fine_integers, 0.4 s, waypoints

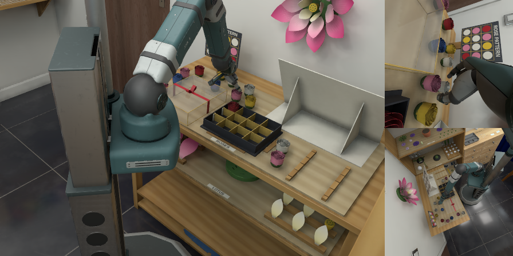R 470 498 89, 59 0 -81, 1 100 1, 32, tips 15 14 124, 15 80 125, 6 43 74. Base. Camera 38 -822 859, 15 79 -59, 99 -15 5
47030,49847,8879,115,25154,63,3224,1471,1413,12418,1548,7955,12541,608,4318,7443,0,0,0

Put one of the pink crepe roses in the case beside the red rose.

46877,49987,5862,114,25156,54,3496,1523,1315,12419,1551,7968,12543,611,4326,7321,-4,1,-5
